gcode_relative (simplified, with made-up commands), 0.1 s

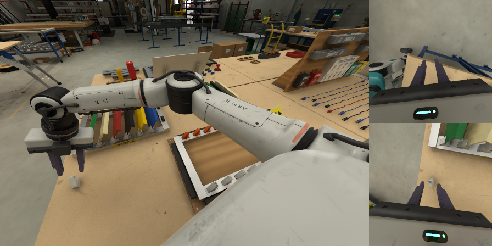R 521 158 86, 6 37 -93, -14 -92 -38, 42. L 391 350 168, 0 0 -100, 97 22 0, 29. Base. Head -34 43. Camera 138 -47 486, 60 -41 -68, -57 -82 0

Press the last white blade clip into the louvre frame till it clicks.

T1 G91 G1 X-1.5 Y4.1 Z-9.5
